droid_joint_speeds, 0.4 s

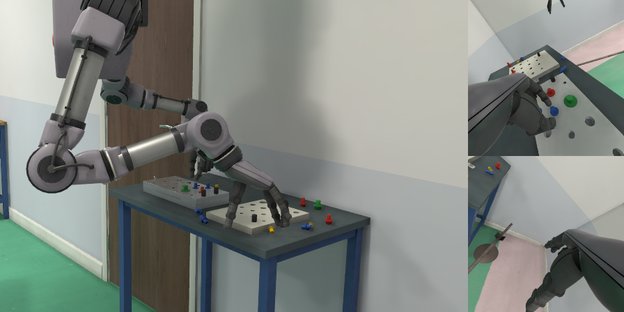R joints -25 12 134 0 -72 0, 335 -329 158, 1 -19 -98, 100 8 -1, 96, tips 15 -12 123, 26 105 124, 5 106 125, -16 106 122, -40 102 103. L joints -9 54 86 92 -76 -68, 317 477 80, -22 -8 -97, -48 88 4, 12, tips 15 -27 124, 22 -65 126, 5 -43 74, -11 -40 66, -27 -38 59. Torso joints 614. Base. Camera 64 -1371 500, 20 96 -18, 98 -20 3

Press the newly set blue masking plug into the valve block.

[0.00, 0.00, 0.00, 0.00, 0.00, 0.00, 0.00, 0.000, 0.000, 0.000, 0.000, 0.000, 0.000, 0.000, 0.000, 0.000, 0.000, 0.000, 0.000, 0.000, 0.000, 0.000, -0.05, -0.01, 0.02, -0.01, 0.04, -0.58, 0.87, 0.000, 0.000, 0.000, 0.000, 0.000, 0.000, 0.000, 0.000, 0.000, 0.000, 0.000, 0.000, 0.000, 0.000, 0.000, 0.000, 0.000, 0.000, 0.000]
